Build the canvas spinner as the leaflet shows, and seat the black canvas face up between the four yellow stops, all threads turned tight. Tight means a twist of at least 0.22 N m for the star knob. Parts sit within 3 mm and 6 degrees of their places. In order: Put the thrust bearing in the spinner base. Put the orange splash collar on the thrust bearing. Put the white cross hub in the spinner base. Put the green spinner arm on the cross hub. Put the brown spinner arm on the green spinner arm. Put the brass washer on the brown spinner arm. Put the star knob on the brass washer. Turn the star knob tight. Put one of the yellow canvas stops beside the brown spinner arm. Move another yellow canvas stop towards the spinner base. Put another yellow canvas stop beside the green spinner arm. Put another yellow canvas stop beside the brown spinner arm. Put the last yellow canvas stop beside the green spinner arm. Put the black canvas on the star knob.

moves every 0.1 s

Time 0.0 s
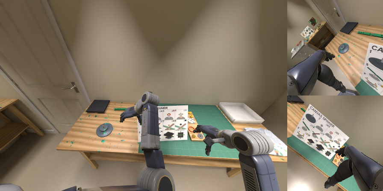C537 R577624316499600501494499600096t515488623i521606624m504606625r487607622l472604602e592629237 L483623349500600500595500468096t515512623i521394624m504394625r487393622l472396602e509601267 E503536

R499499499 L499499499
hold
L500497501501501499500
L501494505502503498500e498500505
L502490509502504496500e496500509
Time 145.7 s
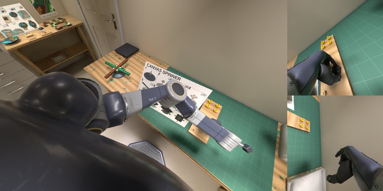C558 R689586270540592505487500599047t515505624i514589625m506544574r490540566l479539559e622571198 L605660286500600500446500416020t515478624i515430625m506457574r490460566l478461559e527581302 E534557

Lt502479494i503520494
L498492500m500500497r500500497
L498480500t501480495i502520494m500500497r500500497l501499497
L499466500m500500497
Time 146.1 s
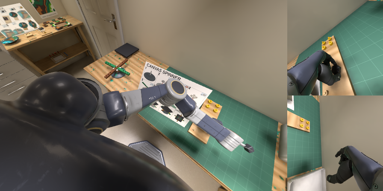C558 R689586270540592505487500599047t515505624i514589625m506544574r490540566l479539559e622571198 L605656286500600500446500416017t515475624i516431625m506456570r490460562l479461556e527579304 E534557

L499454500m500500497r500500497e501477511
L498448502500501500500t502479495i503521494m500500497r500500497l500500498e500473513
L495447504500502500500t502478494i504522493m500500497l500500498e496474516
L488449508500505501500t502475492i504525492m500500497r500499498e490476522
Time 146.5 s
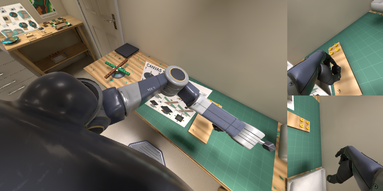C558 R689586270540592505487500599047t515505624i514589625m506544574r490540566l479539559e622571198 L604635287501600500445500417017t515475624i515431625m507456566r491460559l479460553e526568310 E534557

L481453515500509501500t503473491i504526491m500500497l500499499e481475531
L474459522500513500500m500499498r499499498l500499499e472476538
L468466526500516500500r499499499e463483541
L465472529500517500500e455487541
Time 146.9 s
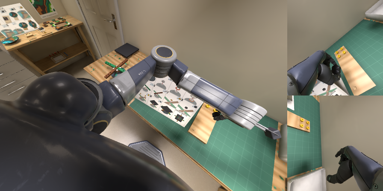C558 R689586270540592505487500599047t515505624i514589625m506544574r490540566l479539559e622571197 L594616295500600500430500429016t515475624i515432625m507456563r490459557l479459552e514558327 E534557

Re500500502 L464475531499518500500m500499499r500498499l500499499e449487537
L463477530499519501500e446488532
L463477530500518501500e443491527
L463476530500518500500e441493521
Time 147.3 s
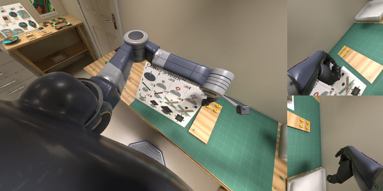C558 R689586269540592505487500599047t515505624i514589625m506544574r490540566l479539559e622571197 L579606309500600500413500451017t515475624i515432625m506455562r490457556l478458551e490553341 E534557

L463476531500519500500e441496515
L463477531500519500500e443499509
L463477531500518500500e446501504
L463477531500518500500e450504500
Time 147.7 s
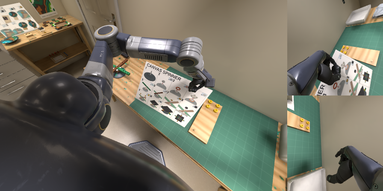C558 R689586269540592505487500599047t515505624i514589625m506544574r490540566l479539559e623571197 L563595323500600500403500477017t515475624i515432625m506455562r490457556l478458551e464552346 E534557

L464476530500519500500
L468479526499517500500
L475485521500513501500
L484491513500508501500
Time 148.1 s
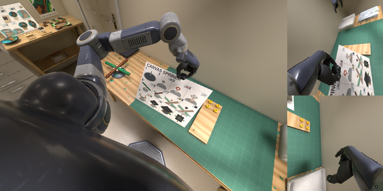C558 R689586269540592505487500599047t515505624i514589625m506544574r490540566l479539559e623571197 L550587335500600500400500501017t515475624i515432625m506455562r490457556l478458551e449556345 E534557

L493496505
hold
hold
hold
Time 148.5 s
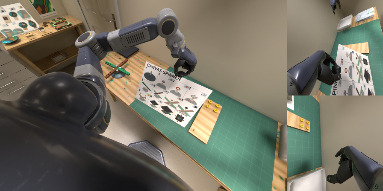C558 R689586269540592505487500599047t515505624i514589625m506544574r490540566l479539559e622571197 L548586336500600499400500504017t515475624i515432625m506455562r490457556l478458551e447556345 E534557

hold
hold
hold
L499500500
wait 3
B501502500
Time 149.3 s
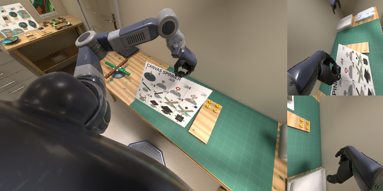C558 R689586269540592505487500599047t515505624i514589625m506544574r490540566l479539559e622571197 L548586336500600500400500504017t515475624i515432625m506455562r490457556l478458551e448556345 E534557

B502509502
B505519505
B508529507
B510537509
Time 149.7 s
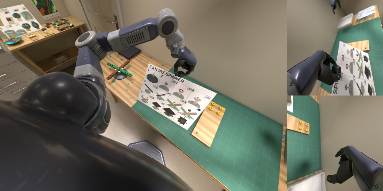C558 R689586270539592505487500599047t515505624i514589625m506544574r490540566l479539559e621571199 L547586337499600500400499504017t515475624i515432625m506455562r490457556l478458551e446557346 E534557

B512545511
B514552513
B515557514
B516560515
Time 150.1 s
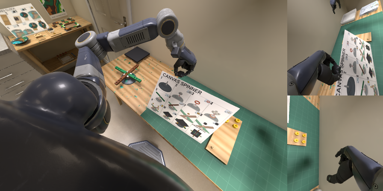C558 R689586270540592505487500599047t515505624i514589625m506544574r490540566l479539559e622571198 L548586336500600500400500504017t515475624i515432625m506455562r490457556l478458551e447556345 E534557

B516563516
B517564516
B517563515
B516561515
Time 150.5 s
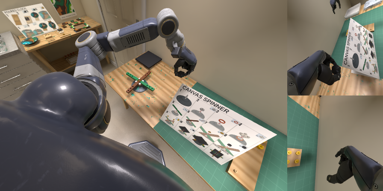C558 R689586269540592505487500599047t515505624i514589625m506544574r490540566l479539559e623571197 L548586336500600500400500504017t515475624i515432625m506455562r490457556l478458551e448556344 E534557

B515557514
B514552513
B512546511
B510538510
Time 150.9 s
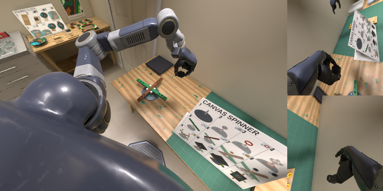C558 R689586269540592505487500599047t515505624i514589625m506544574r490540566l479539559e623571196 L548586336500600499400500504017t515475624i515432625m506455562r490457556l478458551e448556344 E534557

B508529508
B506520505
B503511502
hold
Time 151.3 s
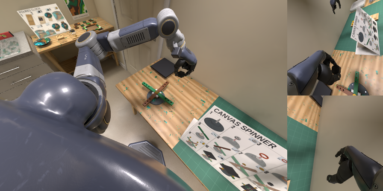C558 R689586269540592505488500599047t515505624i514589625m506544574r490540566l479539559e623571196 L548586336500600499400500504017t515475624i515432625m506455562r490457556l478458551e448556343 E534557

hold
hold
hold
hold
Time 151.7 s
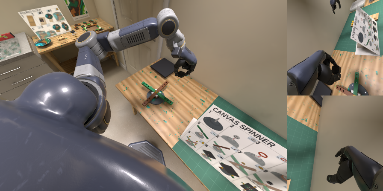C558 R689586269540592505487500599047t515505624i514589625m506544574r490540566l479539559e622571198 L548586336500600500400500504017t515475624i515432625m506455562r490457556l478458551e447556345 E534557

hold
hold
hold
hold
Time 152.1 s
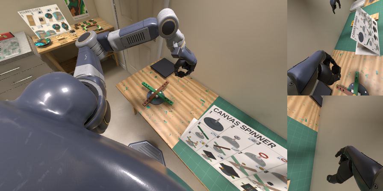C558 R689586269540592505487500599047t515505624i514589625m506544574r490540566l479539559e623571197 L548586336500600500400500504017t515475624i515432625m506455562r490457556l478458551e448556344 E534557

L495508502500497500500
L491519506500492500500
L486530509500488500500
L483538511500486500500e480516493
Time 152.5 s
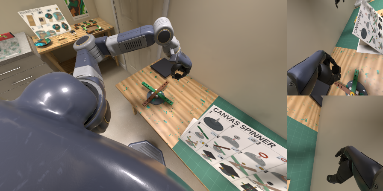C558 R689586269540592505487500599047t515505624i514589625m506544574r490540566l479539559e622571197 L545594339499600499400499493017t515475624i515432625m506455562r490457556l478458551e443560343 E534557

L482541512500484500500e478517492
L482541512500484500500e480519491
L483542512501484500500e483520491
L483542512501484500500e485521490
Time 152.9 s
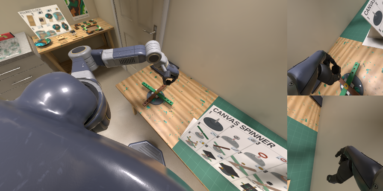C558 R689586269540592505487500599047t515505624i514589625m506544574r490540566l479539559e623571197 L538613344500600499405499469017t515475624i515432625m506455562r490457556l478458551e434569339 E534557

L482542512500484500500e487524489
L483541512500483500500e489524489
L483541512501484500500e491525488
L483538512501485500500e493525487
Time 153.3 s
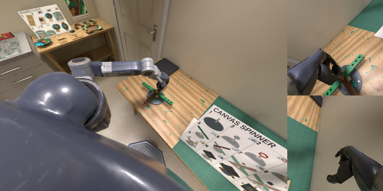C558 R689586269540592505487500599047t515505624i514589625m506544574r490540566l479539559e623571197 L531629349500600499414499449017t515475624i515432625m506455562r490457556l478458551e429579334 E534557

L487530509501488500500e494522488
L491521505500492500500e499515492
L494511503500495500500
hold
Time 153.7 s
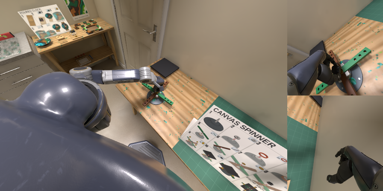C558 R689586269540592505487500599047t515505624i514589625m506544574r490540566l479539559e623571197 L527642353500600499424500435017t515475624i515432625m506455562r490457556l478458551e427586330 E534557

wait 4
L499500499
hold
hold
hold
L498500500
L498502500
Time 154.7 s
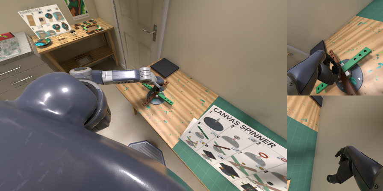C558 R689586269540592505487500599047t515505624i514589625m506544574r490540566l479539559e623571197 L526642353500600500424500435017t515475624i515432625m506455562r490457556l478458551e427586330 E534557

L498503499
L499503499
L499504500
L499505500
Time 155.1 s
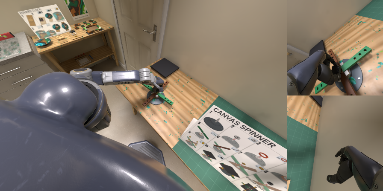C558 R689586269540592505487500599047t515505624i514589625m506544574r490540566l479539559e623571197 L526644353500600500424500435017t515475624i515432625m506455562r490457556l478458551e427587329 E534557

L499505499
L499504499
hold
hold
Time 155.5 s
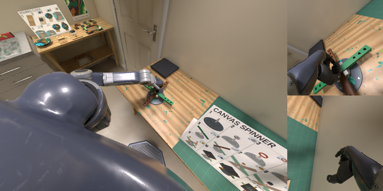C558 R689586269540592505487500599047t515505624i514589625m506544574r490540566l479539559e623571197 L526646353500600500424500435017t515475624i515431625m506455562r490457556l478458551e427588329 E534557

hold
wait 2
L498500499500515500500t502477493i504523492
L498500498500531501500t501480494i503521493
L498500498500535500500t501481495i503520494
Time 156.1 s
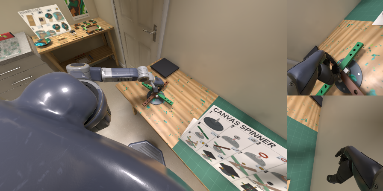C558 R689586269540592505487500599047t515505624i514589625m506544574r490540566l479539559e623571197 L526646353499600500408499460017t515475624i516431625m506455562r490457556l478458551e426581331 E534557

L498500499499533500500t501483495i502519494
L498500500500531500500i502518495
L499500499500532500500t502484496i502517495
L499500499500536500500t501484496e514524500
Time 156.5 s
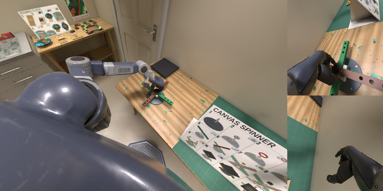C558 R689586269540592505487500599047t515505624i514589625m506544574r490540566l479539559e623571197 L526646353499600500400499508017t515475624i516431625m506455562r490457556l478458551e428576335 E534557

L499500499499541500500
L498500499499546500500
L498500499500550500500
L498500499500551500500e548494518
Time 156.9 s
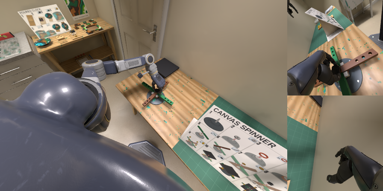C558 R689586269540592505487500599047t515505624i514589625m506544574r490540566l479539559e623571197 L525646353499600500430499571018t515476624i516432625m506455562r490457556l478458551e441582338 E534557

L498500499500551500500t501484496i501516496
L499500499500552500500e556487513
L499500499500552500500e555482509
L499500500500551500500
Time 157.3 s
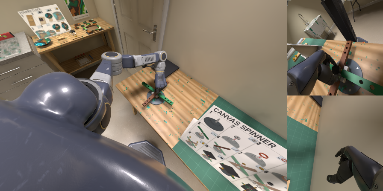C558 R689586269540592505487500599047t515505624i514589625m506544574r490540566l479539559e623571197 L525646353500600500501500600018t516476624i515432625m506455562r490457556l478458551e463576343 E534557

L499500500501551501500e550488500
L499500499501552501500
L499500499501552500500
L499500500500540500500e523491497
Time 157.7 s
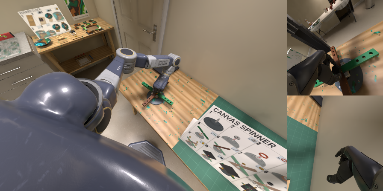C558 R689586269540592505487500599047t515505624i514589625m506544574r490540566l479539559e622571197 L525646353500600500569500572018t518477624i515432625m506455562r490457556l478458551e479572343 E534557

L499500499500519501500t497483496i502514496
hold
L499500499501501500500
Li503515496
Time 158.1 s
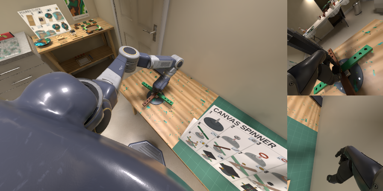C558 R689586269540592505487500599047t515505624i514589625m506544574r490540566l479539559e622571197 L525646353499600500576501565018t517477624i515432625m506455562r490457556l478458551e482570342 E534557

L499501499501498500500t498491498i501508498
L499501498501494500500t501500500i499500500
L498500498501488499500t501502500i499499500
L498500499500480499500t501502500i500497500
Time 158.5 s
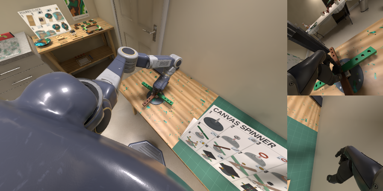C558 R689586269540592505487500599047t515505624i514589625m506544574r490540566l479539559e622571197 L525645353500600500567500575022t517479624i514431625m506455562r490457556l478458551e481571343 E534557

R498499500 L498501500500468499500t500503500i500496500
L498501500500453499500t499504500i500494500m500501503r500501502l500501501e472509503
L498500499500444499500m500501506r500500504l500502505
L498499499500442500500t498502500r500501504l500501504e449512499
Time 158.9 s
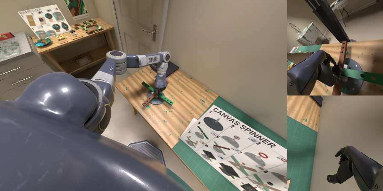C558 R689586269540592505487500599047t515505624i514589625m506544574r490540566l479539559e622571197 L525646353500600500500500600028t516483624i514425625m507456567r490457559l478460554e468575344 E534557

L498500499500442499500m500500506r500502506l501502504
L498499500500442499500t499500500m500500506r500502505l501501504e440512489
L499499500500441499500m500501505r500501504l501501504e442507485
L500499499500441499500
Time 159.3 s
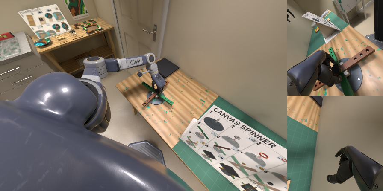C558 R689586269540592505487500599047t515505624i514589625m506544574r490540566l479539559e623571197 L525646353500600500422500563028t515483624i514424625m507456573r490460565l479461558e443580340 E534557

L500499499500447498500r500500502e456501482
L500499499500456498500m500500501l500500501
L499499499500462499500
L499499499500465499500
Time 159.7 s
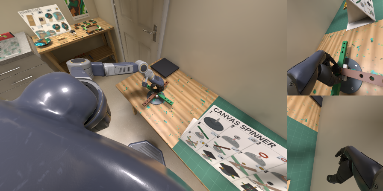C558 R689586270540592505487500599047t515505624i514589625m506544574r490540566l479539559e623571197 L526646353501600500400501501028t515483624i514424625m507457574r490460566l479461560e428578334 E534557

L500500498500467499500e490502493
L500500498500467500500e493526486
L500499499500466500500
L499499500500463500500
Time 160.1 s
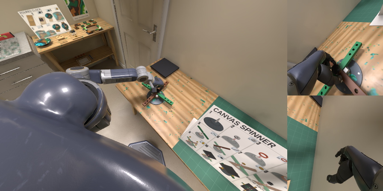C558 R689586270540592505487500599047t515505624i514589625m506544574r490540566l479539559e623571197 L526646353501600500412501452028t515483624i514424625m507457574r490460566l479461560e425585329 E534557

L499499501500457500500
L499499501500452500500
L499500501500447500500
L499500501500443500500e554534498
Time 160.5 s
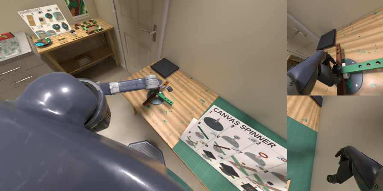C558 R689586270540592505487500599047t515505624i514589625m506544574r490540566l479539559e623571198 L526646354502600500469501405028t515483624i514424625m507457574r490460566l479461560e435603323 E534557

L498501500500441501500e560520506
L498501499500448502500e555509508
L498500498500471502500
L498500498500491501500
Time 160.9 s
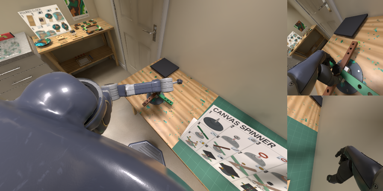C558 R689586270540592505487500599047t515505624i514589625m506544574r490540566l479539559e622571197 L525645354501600502528501404028t515483624i514424625m507457574r490460566l479461560e454609324 E534557

hold
hold
L499500500499501500500t500495500i501505500
L499500500499502500500
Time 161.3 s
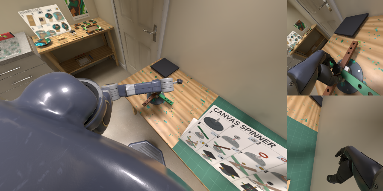C558 R689586269540592505487500599047t515505624i514589625m506544574r490540566l479539559e623571197 L526646354501600501528501404024t515481624i515427625m507457574r490460566l479461560e455609325 E534557

L499500500500503500500t499495500
L499500499500503500500t500495500i500504500
L498499499500503500500i500504500
L498499499500504500500t500498500i500502500
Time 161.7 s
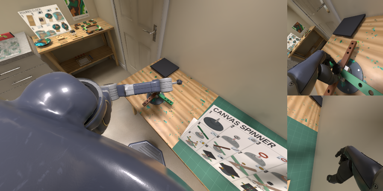C558 R689586269540592505487500599047t515505624i514589625m506544574r490540566l479539559e623571197 L526646354500600501523501403019t515477625i515429626m507457574r490460566l479461560e454609324 E534557

L499500500500508500500t500492498i501508498m500500498r500500498l500499499
L499500500500515500500t500486496i501515496m500500497r500500497l501500497
L499500500500532500500t501484496i502516496m500500497e467488502
L499499500500549500500t500483496i502517496m500500497r500500497l501500497
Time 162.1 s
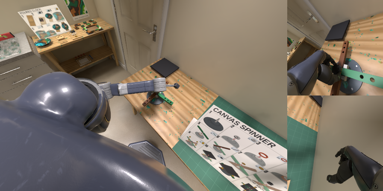C558 R689586270540592505487500599047t515505624i514589625m506544574r490540566l479539559e622571198 L526646354500600501485501401017t516476624i515431625m507457571r490460563l479461557e446606325 E534557

L499499499500557500500m500500497r500500497e447470502
L499499499500557500500m500500497l500500498
L499500499500550500500m500500497r500500497l500500498e468457510
L499500499500542499500
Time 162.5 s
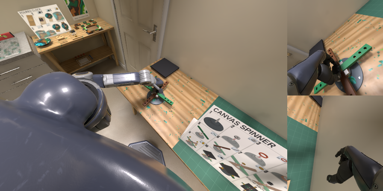C558 R689586270540592505487500599047t515505624i514589625m506544574r490540566l479539559e623571197 L526646353499600501419500442017t516475624i514431625m507457567r490460560l479461554e427591327 E534557

L499499499500538499500m500500497r500499497l500499498
L499499499500535500500
L499500500500533500500t499484496m500500497r500499498l500499498
L499499500499532500500
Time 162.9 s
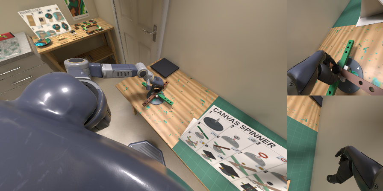C558 R689586270540592505487500599047t515505624i514589625m506544574r490540566l479539559e623571197 L526646354500600502400500490017t516475624i514430625m507457564r490459557l479460552e426577333 E534557

L499499500499534500500
L500500499500540500500t499485496m500499499r499499499l500499499e521519505
L499499499500544500500
L499500499499549501500
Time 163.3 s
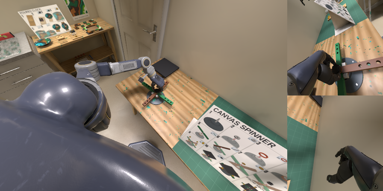C558 R689586269540592505487500599047t515505624i514589625m506544574r490540566l479539559e623571197 L526646354500600502413499550017t515475624i514430625m507456563r490458556l478459551e434582335 E534557

L500500499500555501500e552496520
L499500499500558501500
L499500499500559501500e563487515
L499499498500559501500t499486497i503516496m500499500r500499499
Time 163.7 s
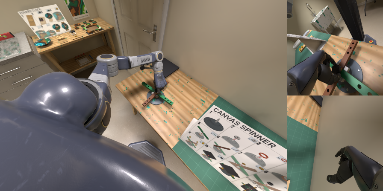C558 R689586269540592505487500599047t515505624i514589625m506544574r490540566l479539559e622571197 L525646353501600501484499599017t515475624i514431625m507456563r490458556l478459551e457578343 E534557

L499500498501559501500e557486503
L499500499501558501500
L499499499501557501500i502513496e542487497
L499500499501541501500
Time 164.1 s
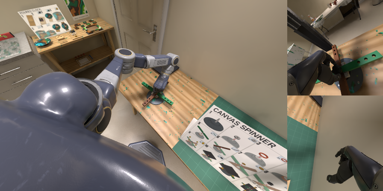C558 R689586269540592505487500599047t515505624i514589625m506544574r490540566l479539559e622571197 L525646353501600501563499578019t515477625i515432625m507455563r490457556l478459551e478573343 E534557

L499500499500518501500t500484496i502513497
L498500499500504500500t500483495i502515496
Lt500482495
Lt500484496i502514496
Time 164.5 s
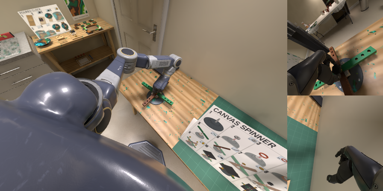C558 R689586269540592505487500599047t515505624i514589625m506544574r490540566l479539559e622571197 L525646353500600501569499572018t515476624i515432625m507455563r490457556l478459551e480572343 E534557

L499499499500497500500t500493499i501506499
L499499499500493500500t500501500i500499500
L499500499501486500500t500502500i500498500
L499500499501477500500t500503500i500497500
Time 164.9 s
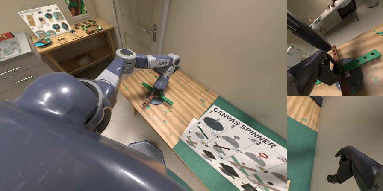C558 R689586269540592505487500599047t515505624i514589625m506544574r490540566l479539559e622571197 L526646353500600501556499583022t514479625i516429625m507455563r490457556l478459551e479573343 E534557

L498499499500463499500t500503500i500497500e480506503
L498500500500450499500t501505500i500496500m500501504r500501502l500501502
L498500501500444499500t501503500i500496500m500502507r500502506l501502505e454512500
L499499500500442499500i499497500m500502507r500501505l500501504
